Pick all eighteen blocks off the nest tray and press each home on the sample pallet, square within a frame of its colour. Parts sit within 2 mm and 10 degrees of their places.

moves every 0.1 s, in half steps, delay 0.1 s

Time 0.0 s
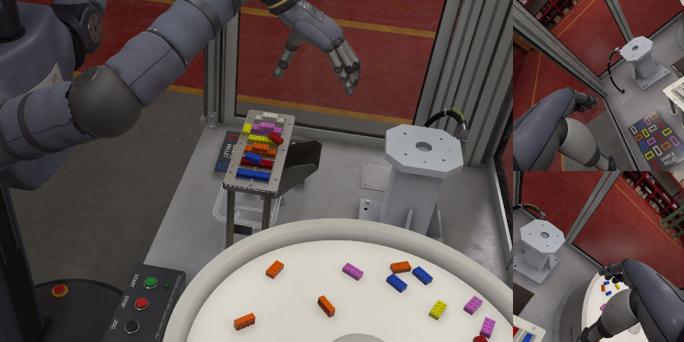C538 R530621466500600500598500481096t515488623i521606624m504606625r487607622l472604602e456606416 L509616581500600500402500520096t515512623i521394624m504394625r487393622l472396602e422604620

hold
R500496500 L500496500
R500486500e500486500 L500486500e500486500
R500472500e500472500 L500472500e500472500
R499460499e500462500 L499460499e500462500
R499452499e499456501 L499452499e500456497
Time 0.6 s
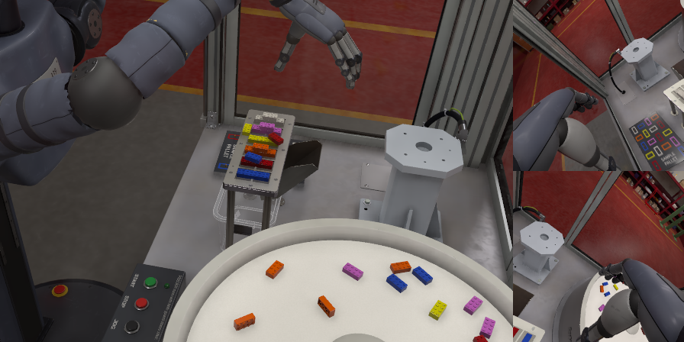C538 R530617466500600500598500481096t515488623i521606624m504606625r487607622l472604602e456603416 L509612582500600500402500520096t515512623i521394624m504394625r487393622l472396602e422601620

R499448499e499452504 L500448500e500452497
R500454500e499456501 L500454500e500456500
R500460500e500458500 L500460500e500458500
R500460500e500460500 L500460500e500458500
R500458500e500460500 L499458499e500458500
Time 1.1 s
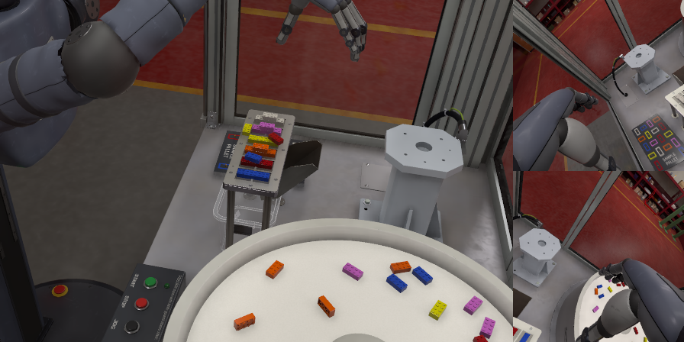C538 R530605466500600500598500480096t515488623i521606624m504606625r487607622l472604602e456591417 L509600582500600500402500520096t515512623i521394624m504394625r487393622l472396602e422589619

R500458500e500458500 L499456499e500458500
R500458500e500458500 L499458499e500458500
R499458499e500458500 L500458500e500458500
R500460500e501460499 L500460500e500460500
R500460500e501458499 L500460500e500460500
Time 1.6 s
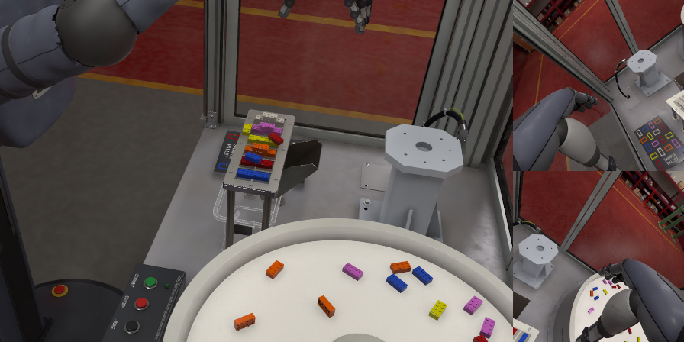C538 R530593466500600500598500480096t515488623i521606624m504606625r487607622l472604602e456580417 L509588581500600500402500520096t515512623i521394624m504394625r487393622l472396602e422578619

R500458500e500458500 L500458500e500458500
R499460499e500460497 L500460500e500460500
R499468499e503464494 L499470499e499466504
R500482500e503476494 L499482499e500480506
L500494500e500492503
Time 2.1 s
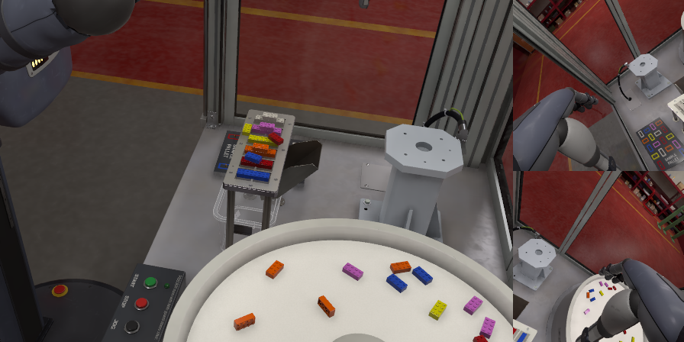C538 R530583466500600500598500481096t515488623i521606624m504606625r487607622l472604602e456569416 L509579581500600500402500520096t515512623i521394624m504394625r487393622l472396602e422567620

hold
hold
hold
hold
B499500498
B497500489
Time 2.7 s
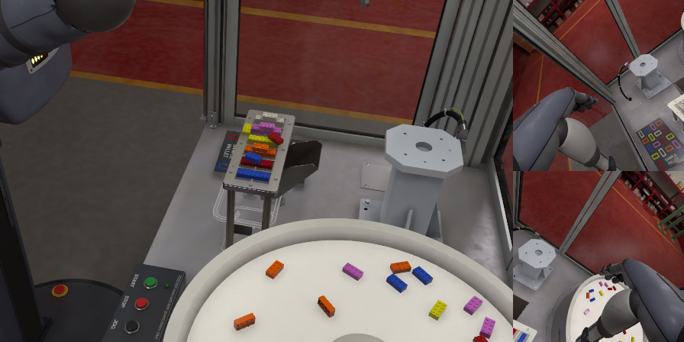C538 R530583466500600500598500481096t515488623i521606624m504606625r487607622l472604602e456568416 L509579581500600500402500520096t515512623i521394624m504394625r487393622l472396602e422566620

B494500476
R497500495 L500498497 B490500462
L498496493 B487501451
R495498493 B484501440
B482501433
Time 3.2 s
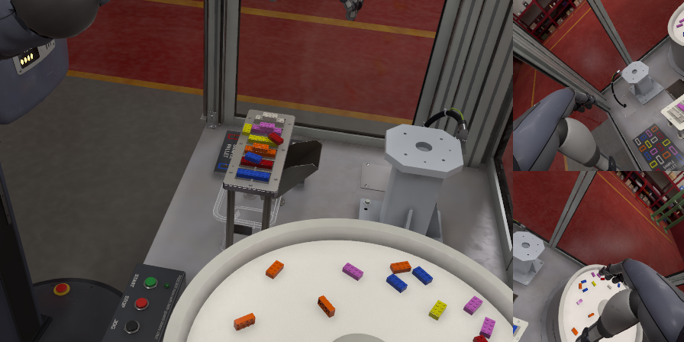C538 R523584452500600500596500471096t515488623i521606624m504606625r487607622l472604602e443568409 L513579569500600500404500530096t515512623i521394624m504394625r487393622l472396602e430566616

R497498500 L499500499 B481501428
B480501424
L500500500 B479502423
R499500499 B479502424
B481501429
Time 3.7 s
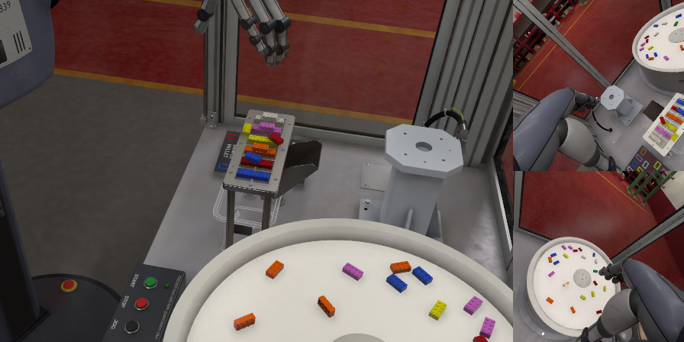C538 R495583419500600500584500446096t515488623i521606624m504606625r487607622l472604602e408568399 L517579534500600500416500554096t515512623i521394624m504394625r487393622l472396602e450566602

B483501436
B485501444
R504500504 L504502504 B487501454
B491501466
L502500504 B494500479
